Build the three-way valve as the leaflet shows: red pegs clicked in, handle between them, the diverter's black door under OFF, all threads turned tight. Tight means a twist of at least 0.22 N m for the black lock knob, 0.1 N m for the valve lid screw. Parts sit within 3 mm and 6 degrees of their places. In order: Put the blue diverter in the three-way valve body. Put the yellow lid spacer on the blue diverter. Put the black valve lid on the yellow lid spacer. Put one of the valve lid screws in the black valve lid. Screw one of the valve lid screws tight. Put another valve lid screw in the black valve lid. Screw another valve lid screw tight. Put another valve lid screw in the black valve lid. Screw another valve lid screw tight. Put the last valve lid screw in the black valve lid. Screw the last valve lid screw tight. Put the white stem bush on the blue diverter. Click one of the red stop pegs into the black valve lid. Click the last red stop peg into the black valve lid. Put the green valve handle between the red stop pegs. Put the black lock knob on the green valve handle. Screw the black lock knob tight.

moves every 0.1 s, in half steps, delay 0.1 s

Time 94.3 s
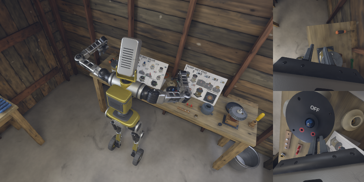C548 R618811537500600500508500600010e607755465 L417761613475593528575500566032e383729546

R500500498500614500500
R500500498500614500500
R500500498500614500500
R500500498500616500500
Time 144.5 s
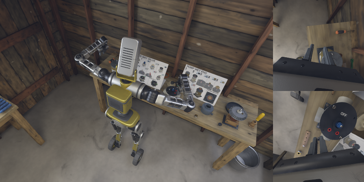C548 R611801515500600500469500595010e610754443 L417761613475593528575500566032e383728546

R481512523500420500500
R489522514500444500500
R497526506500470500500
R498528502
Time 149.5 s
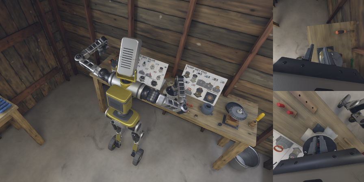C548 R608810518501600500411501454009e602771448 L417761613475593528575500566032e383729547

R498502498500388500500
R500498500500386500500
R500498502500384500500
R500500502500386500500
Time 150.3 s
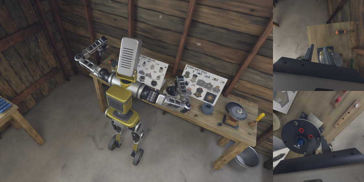C548 R608811518501600500557500418017e607763446 L417761613475593528575500566032e383729547

R500500500500384500500
R500500500500386500500
R500500500500386500500
R500500500500386500500
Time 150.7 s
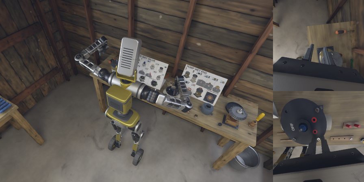C548 R608811518500600500599500490017e608760446 L417761613475593528575500566032e383729547

R500500500500386500500
R500500500500386500500
R500500500500386500500
R500500500500386500500
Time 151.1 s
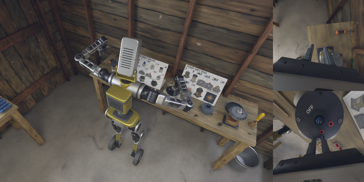C548 R608811518500600500573500569017e609758446 L417761613475593528575500566032e383729547

R500500500500386500500
R500500500500384500500
R500498500500384500500
R500500498500386500500
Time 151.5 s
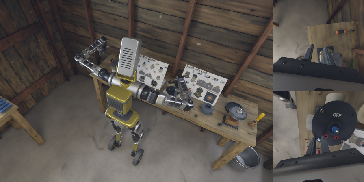C548 R608811518500600500495500600017e610755446 L417761613475593528575500566032e383729547

R500500500500386500500
R500500500500386500500
R500500500500386500500
R500500500498394500483
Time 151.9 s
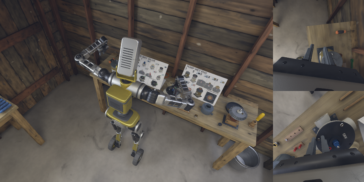C548 R608811518500600500421500562017e610754446 L417761613475593528575500566032e383729547

R500500500498434500500
R500500500500486500500
R500500500500546500500
R500502500500590500500
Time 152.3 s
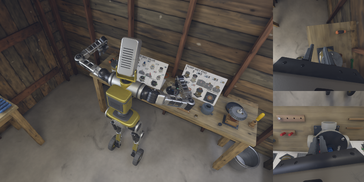C548 R608810518500600500405500533009e611753446 L417761613475593528575500566032e383729547

R500502500500608500500
R500502500500612500500
R500502500500614500500
R502502498500616500500
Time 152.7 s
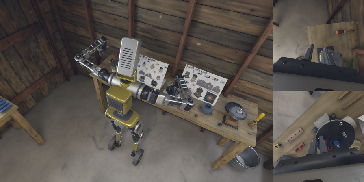C548 R608810518500600500458500591009e610755446 L417761613475593528575500566032e383729546

R502502498500616500500
R502502498500614500500
R503502496500614500500
R503502496498614500500
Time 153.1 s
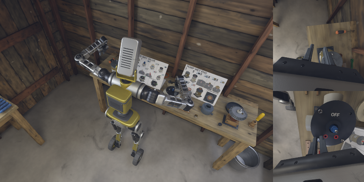C548 R608810519499600501551499586009e609757446 L417761613475593528575500566032e383729547

R501502496498614500500
R501502496498616500500
R501502496500616502500
R501502496500614502500
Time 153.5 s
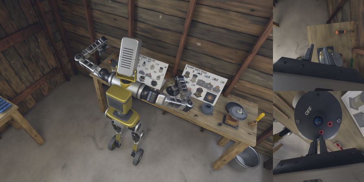C548 R608810519500600501596500527009e609759446 L417761613475593528575500566032e383729547

R499502494498614502500e492518500
R499502494498614502500
R499502496498614502500
R499502496498614502500
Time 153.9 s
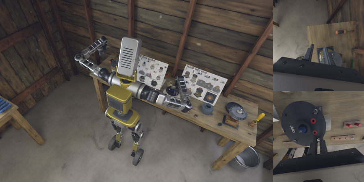C548 R608810519500600502584501445009e607763446 L417761613475593528575500566032e383728546

R497502495498614502500
R497502495498616502500
R497502495500614502500
R497502495500614502500
